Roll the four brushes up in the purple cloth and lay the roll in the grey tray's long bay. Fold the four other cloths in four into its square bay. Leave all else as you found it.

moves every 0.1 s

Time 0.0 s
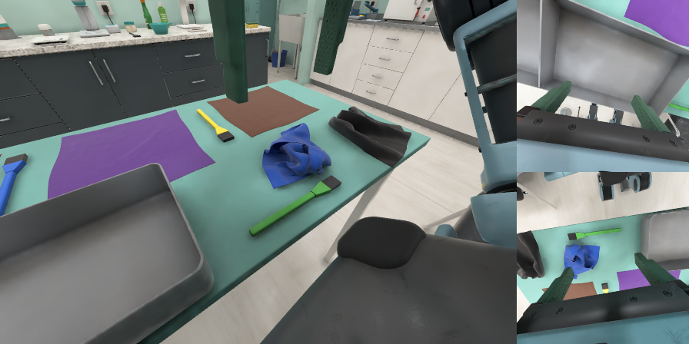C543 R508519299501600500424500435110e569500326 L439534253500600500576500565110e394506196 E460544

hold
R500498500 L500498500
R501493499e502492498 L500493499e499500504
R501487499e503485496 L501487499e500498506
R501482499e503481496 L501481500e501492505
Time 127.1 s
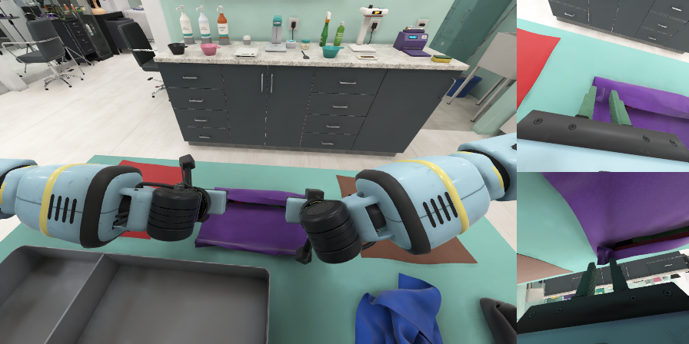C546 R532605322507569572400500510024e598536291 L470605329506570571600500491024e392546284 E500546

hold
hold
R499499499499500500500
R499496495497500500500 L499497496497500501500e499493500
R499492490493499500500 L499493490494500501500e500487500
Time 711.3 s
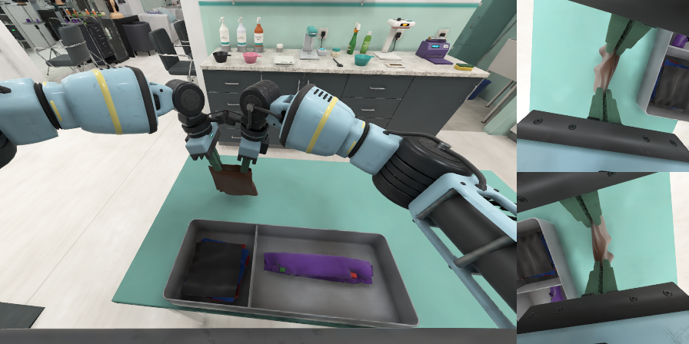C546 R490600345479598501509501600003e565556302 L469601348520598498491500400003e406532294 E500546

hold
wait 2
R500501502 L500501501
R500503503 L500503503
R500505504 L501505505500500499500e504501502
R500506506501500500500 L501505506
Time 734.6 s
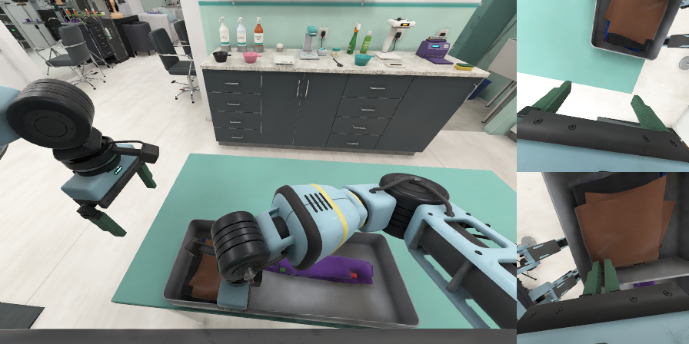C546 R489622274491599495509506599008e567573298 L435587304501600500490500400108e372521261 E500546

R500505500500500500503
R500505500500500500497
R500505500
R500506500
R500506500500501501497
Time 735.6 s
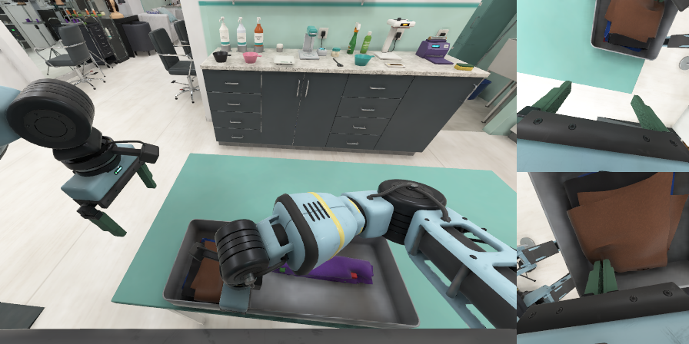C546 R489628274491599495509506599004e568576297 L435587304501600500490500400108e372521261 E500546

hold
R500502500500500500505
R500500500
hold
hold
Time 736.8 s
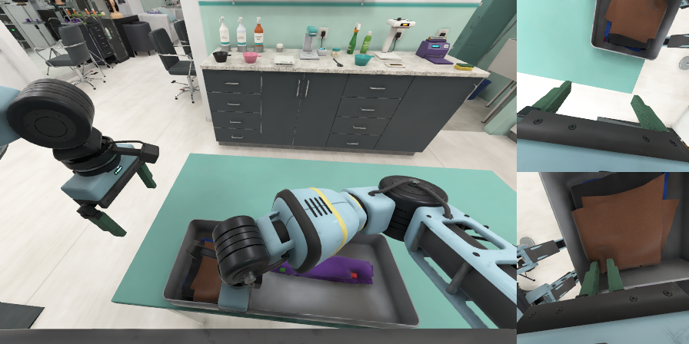C546 R489623274491599496508505600015e568574298 L435587304501600500490500400108e372521261 E500546

R500484501
R500484501500500500505
R501484501
R501484501500500500503
R501484501
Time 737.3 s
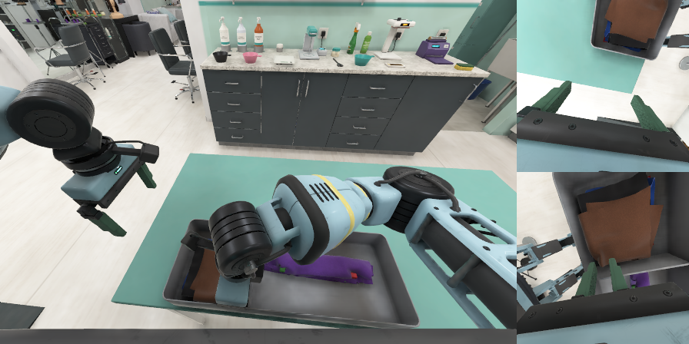C546 R490615274490599496509505600023e567570299 L435587304500600500490500400108e372521261 E500546

R500484502
R501485502
R501486502
R501491501
R500496500500500499503
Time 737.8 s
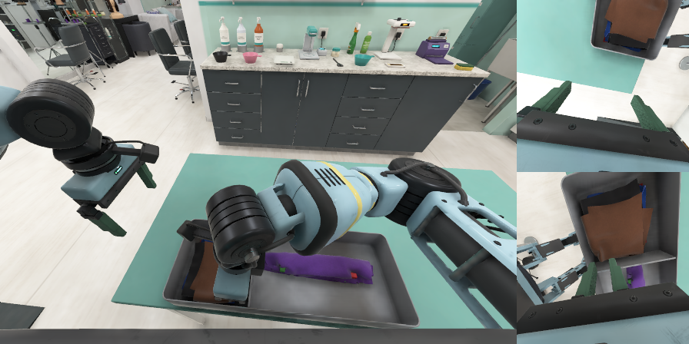C546 R490608275491599496509505600023e567566300 L435587304500600500490500400108e371521261 E500546

hold
hold
hold
hold
R509495503500500500507
R518489507501500500520
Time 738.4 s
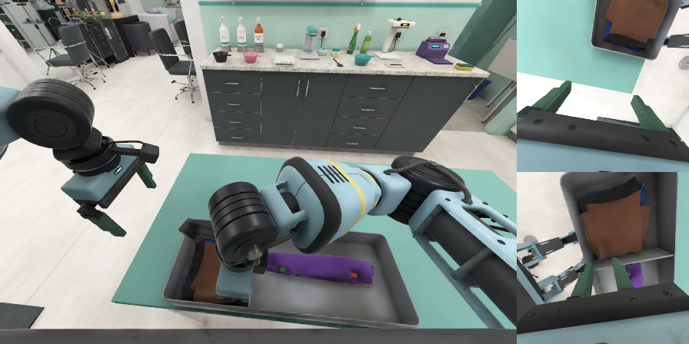C546 R492606276491600496509504600040e568565300 L435587304501600500490500400108e372521261 E500546

R529483511
R536480513502500500512
R539479514502501499500
R540481514502501499510
R541483513501500499500
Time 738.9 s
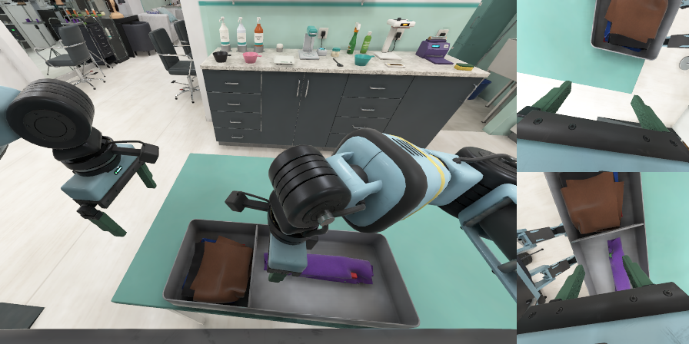C546 R512596283492600500510501600069e587559298 L435587304501600500490500400108e372521261 E500546

R542486512501500499509
R543489512500500498500
R544491512500500498509
R545492511
R545493511500500498507e542492472
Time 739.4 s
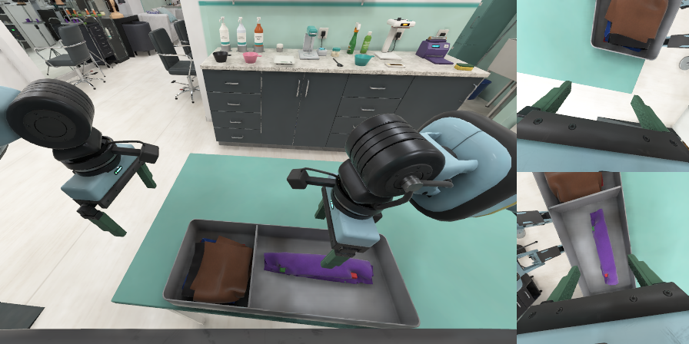C546 R535591289493600500509500600093e611555288 L435587304501600500490500400108e372521261 E500546

R545494511e538491470
R545494510500500498507
R545495509500500498500
R546496509500500498505
R546497509500500498500
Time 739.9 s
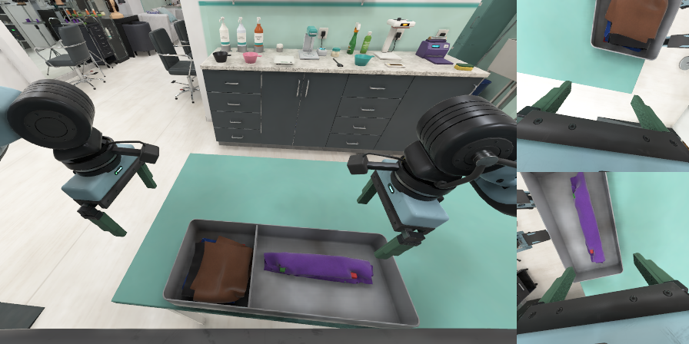C546 R560588295496600500509500600106e630552270 L435587305501600500490500400108e371521261 E500546

R545497509500500498503
R541498507500500498500
R536499506500500498500
R527499504500500498500
R519499503
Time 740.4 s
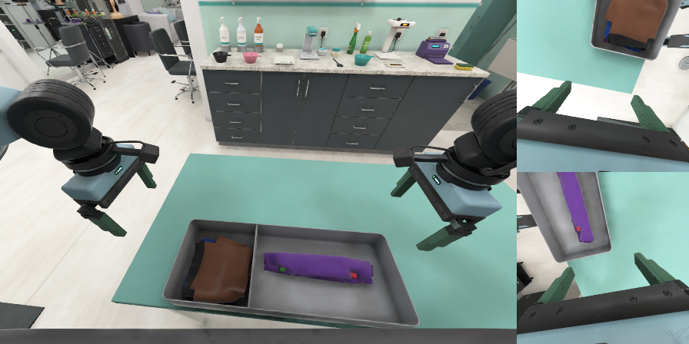C546 R578587298499600500509500600109e639550255 L435587305501600500490500400108e371521261 E500546

R510500502
hold
hold
hold
hold
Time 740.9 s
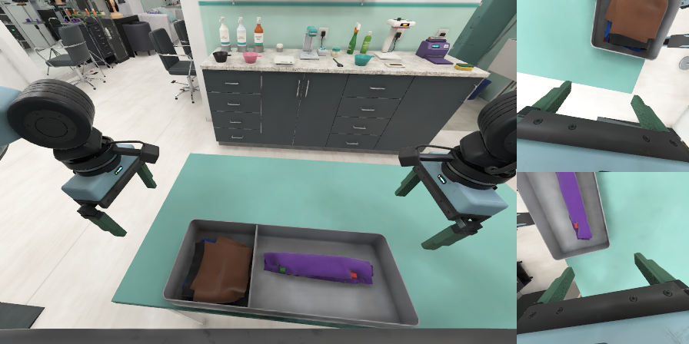C546 R580587298499600500509500600109e640550254 L435587305501600500490500400108e372521261 E500546

hold
hold
hold
hold
hold
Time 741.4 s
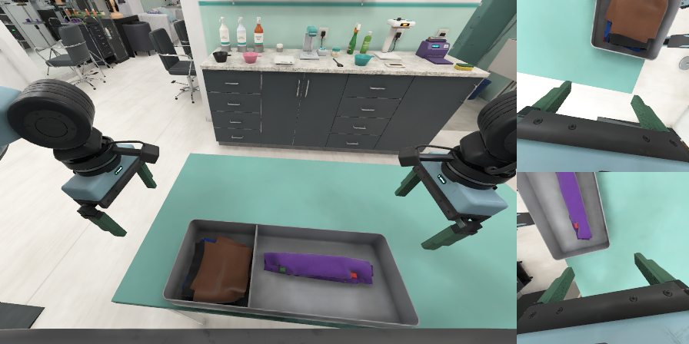C546 R580587298499600500509500600109e640550254 L435587305500600500490500400108e372521261 E500546

done
